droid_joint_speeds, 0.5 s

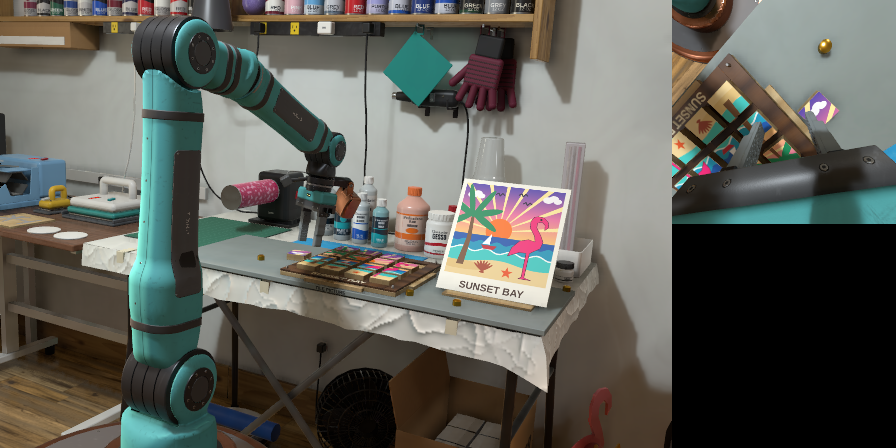R joints -23 -4 118 4 73 26, 514 211 80, -14 1 -99, 6 100 0, 58. Camera -438 -1140 440, 59 78 -19, 80 -60 5

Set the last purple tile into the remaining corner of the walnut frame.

[-0.04, 0.03, 0.02, 0.23, -0.20, 1.31, 0.47]
